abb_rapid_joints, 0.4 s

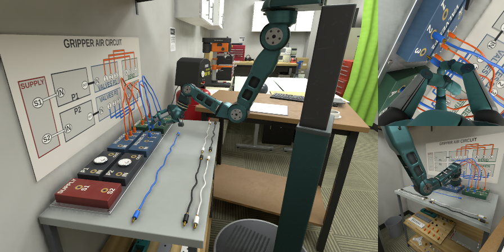R joints -9 14 101 16 -95 -28, 571 184 957, 66 63 -42, 35 24 91, 15, tips 0 29 105, 6 4 149, -9 5 150. Torso joints 726. Base. Camera -162 966 1350, 52 -78 -36, -83 -56 0
MoveAbsJ [-8.8,14.0,101.0,16.3,-95.0,-28.4], vmax, fine, tool0;
g_MoveTo 15.0;
Set_thumb [0.0,29.1,104.8];
Set_index [6.3,3.6,149.0];
Set_middle [-9.5,5.5,149.6];
Set_torso [726.5];
Set_base [0.0,0.0,0.0];

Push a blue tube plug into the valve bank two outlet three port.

MoveAbsJ [-8.8,13.0,99.9,16.7,-92.6,-28.8], vmax, fine, tool0;
g_MoveTo 13.1;
Set_thumb [0.0,29.1,105.4];
Set_index [-11.1,-7.1,134.7];
Set_middle [2.0,-0.8,142.4];
